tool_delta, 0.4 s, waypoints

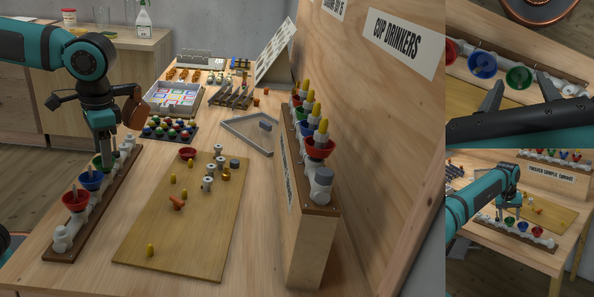R -250 405 674, 0 100 0, -51 0 86, 62. Camera 496, 3 48 87, 100 -6 0

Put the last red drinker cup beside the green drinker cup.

R423494484500500519505
